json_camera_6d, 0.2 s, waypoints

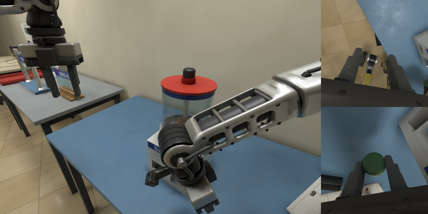R 110 229 370, 39 77 50, -23 -45 86, 34. L -253 -41 398, 0 88 47, 98 -8 16, 42. Base. Head -4 28. Camera 482, 0 -88 -47
{"right": {"position": [0.110, 0.229, 0.370], "rotation": [-0.891, 0.454, -0.002, -0.230, -0.448, 0.864], "gripper": 0.034}, "left": {"position": [-0.253, -0.041, 0.398], "rotation": [-0.180, -0.461, 0.869, 0.984, -0.084, 0.159], "gripper": 0.042}, "base": [0.000, 0.000, 0.000], "head": [-0.069, 0.488]}

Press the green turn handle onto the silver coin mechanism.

{"right": {"position": [0.074, 0.227, 0.381], "rotation": [-0.818, 0.573, -0.062, -0.366, -0.433, 0.824], "gripper": 0.024}, "left": {"position": [-0.253, -0.041, 0.398], "rotation": [-0.180, -0.461, 0.869, 0.984, -0.085, 0.159], "gripper": 0.042}, "base": [0.000, 0.000, 0.000], "head": [-0.069, 0.488]}
